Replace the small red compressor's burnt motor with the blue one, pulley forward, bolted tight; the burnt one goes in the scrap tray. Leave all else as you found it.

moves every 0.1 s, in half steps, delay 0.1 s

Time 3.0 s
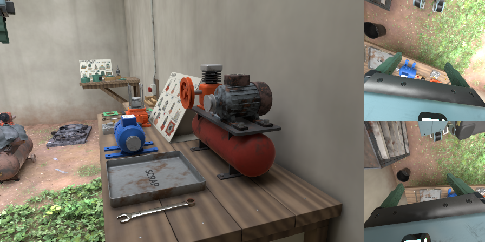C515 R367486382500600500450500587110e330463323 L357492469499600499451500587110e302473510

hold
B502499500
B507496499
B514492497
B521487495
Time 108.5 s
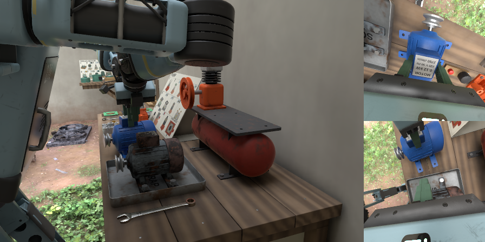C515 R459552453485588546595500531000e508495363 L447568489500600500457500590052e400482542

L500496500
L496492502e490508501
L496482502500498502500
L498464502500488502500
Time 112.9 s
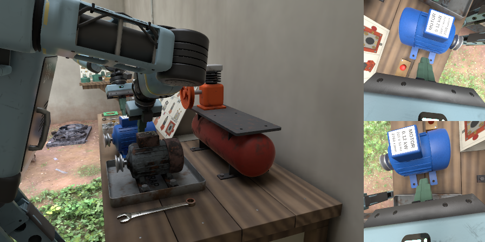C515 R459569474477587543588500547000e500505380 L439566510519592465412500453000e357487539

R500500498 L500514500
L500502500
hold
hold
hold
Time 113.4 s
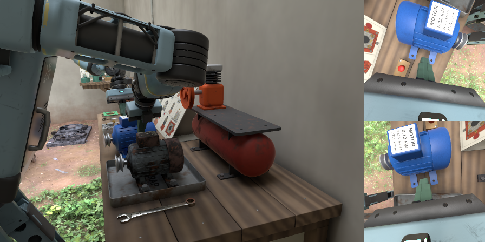C515 R459569473477587543588500547000e500505379 L439569509518592465412500453000e359487539

R496514502500502498500 L504514498500504500500
R492530505500506498500 L508530495500508500500
R487548511500510500500 L511548487500508500500
R485558517500510500500 L514560481500508500500
R482564523 L514564477
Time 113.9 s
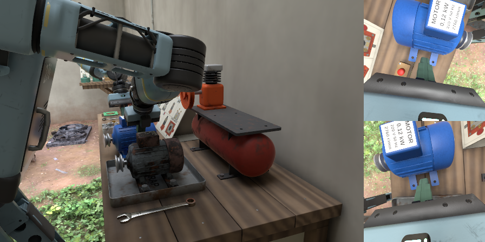C515 R457575475479587544590500543000e498508381 L441575508517592465410500457000e364488541

R484558529 L512560477502502500500
R486546527 L510548479
R488534523 L510536481500500500500
R492520519 L508522481
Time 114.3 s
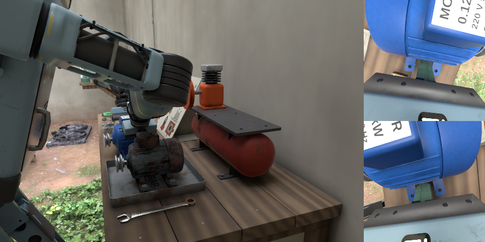C515 R453588480480588544591500541000e491516387 L443588503516592465409500459000e376491543

R493510517 L507510483
R493502517 L507502485
R491496517 L507502483
hold
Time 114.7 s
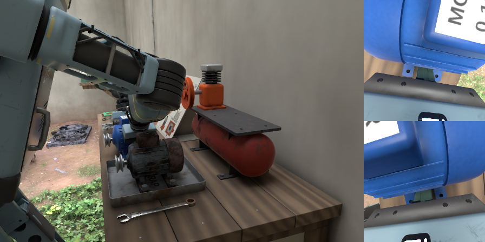C515 R453591482481588543591500541000e488518389 L444591501516592465409500458000e379492543

hold
R491490517 L507496483
R491484517 L508492481
R491474517 L508480481
R490460519 L508466481
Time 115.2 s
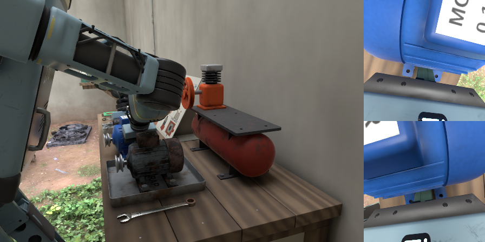C515 R453591482481588543591500542000e488518389 L444591501516592465410500457000e379492543

R490440519 L510448479
R489426517 L508436477
R491418517 L510428477
R495414518504504502500 L514422477498506496500
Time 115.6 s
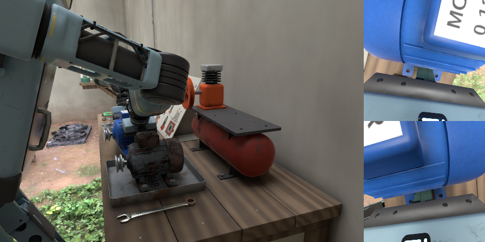C515 R453584482481589542591499542000e490514389 L444584501515593466409499458000e375490543

R497408518e516450505 L518418475
R499406516506506504500e516448505 L518416473496508498500
R501404516506506504500 L520414474496508498500
R503402514504506502500 L522412472498508496500
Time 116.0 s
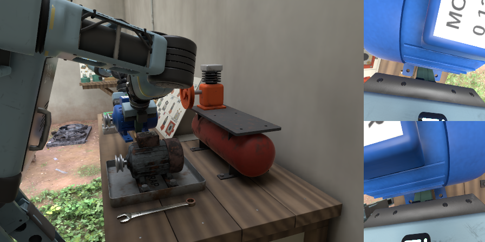C515 R455570482482588543592499540000e494506388 L447570501514593465409499460000e371488542

R505404510504506502500 L523416468498508496500
R506410504 L523422462
R508418495504506502500 L526430452498508496500
R511428485 L529440440498508496500
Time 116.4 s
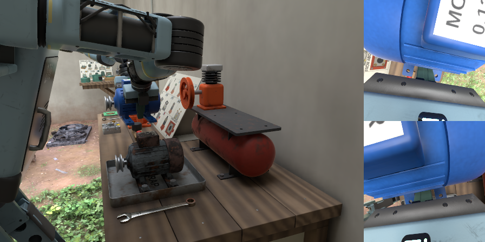C515 R458555480483589543593499538000e498497385 L450554500513593465408499462000e371485543

R512440473506504504500 L528452428
R513450465506504504500 L529462418496506498500e566478503
R516458455 L532470410e572478504
R516462451506504502500 L532474406498506496500
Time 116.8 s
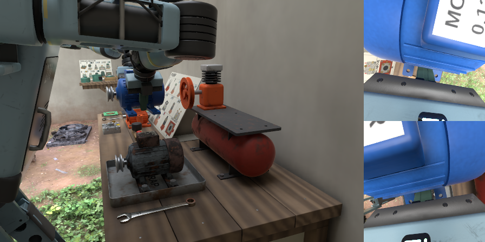C515 R463547470484589543594500535000e504492376 L456546490512593464407499464000e380483543

R516464449 L532476402498506496500
R518462449506504502500 L532476404498506496500
R520464452 L536478407
R524468454 L540480409
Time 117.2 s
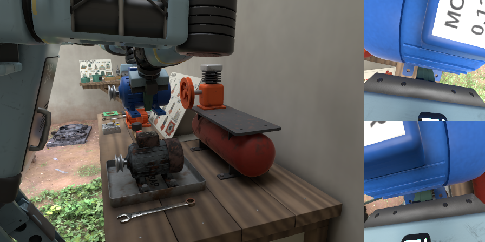C515 R469544455485589544594500534000e509491360 L462543475512593465406499465000e396480543

R532470458e507482438 L545480413496504496500e595480472
R537472463506502502500 L551482418e593480468
R543472467 L557484422e592484461
R547476468 L562486425
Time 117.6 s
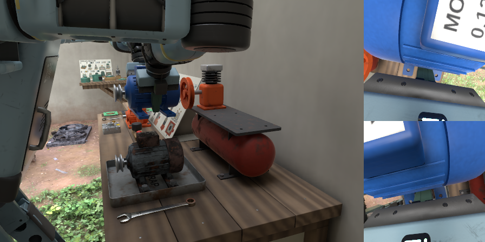C515 R478542441485589544594500533000e511489344 L471542462511593465406498466000e414477538

R550474472506502500500 L566482429499506494500
R552478472 L566484431
R554478478 L568482435497504494500
R555478487 L569482446
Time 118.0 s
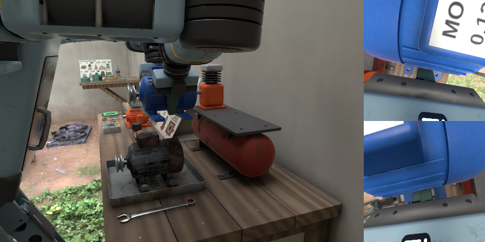C515 R491542431485589544595500532000e511489330 L484543451510593465406498467000e430477530

R556480499 L572482458
R559480509 L573484470e548494458
R560478521 L576482482
R564476531 L577482492
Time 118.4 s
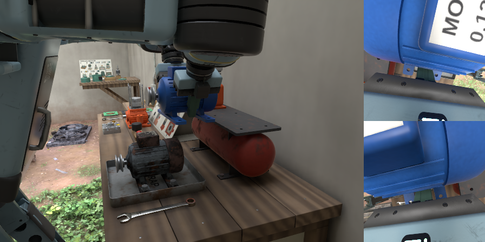C515 R505543426484588544595501532000e509490324 L498543446510593464406498467000e440478522

R563478539 L578482500
R563478541 L578480502
R563478541 L576480504
R561478541 L576480504
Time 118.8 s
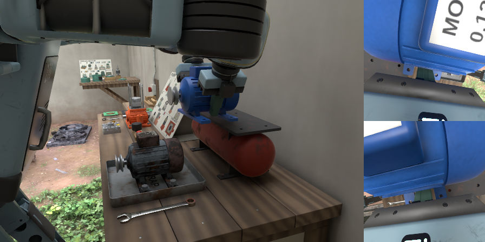C515 R521543430484588544595501532000e510491330 L514544450510593464405498468000e447480516

R557480541 L572484504
R555480539504500498500 L568486502
R547480536 L560486501
R539480535 L552486498
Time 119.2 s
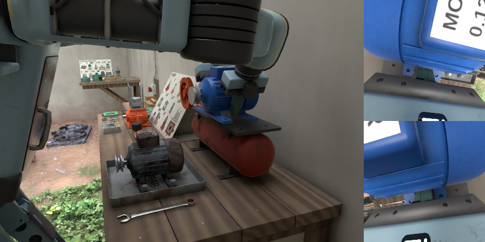C515 R535544435484589544595501532000e511493340 L529544454511593464405499468000e453484508

R528482530 L543486494
R518480528 L531484491
R506480525506498499500 L521482488
R498476522 L513480485
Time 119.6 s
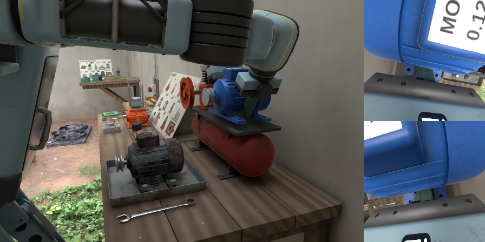C515 R544546438485589544595501531000e511494349 L537546457511593464405499468000e458486501

R492476519
hold
hold
hold
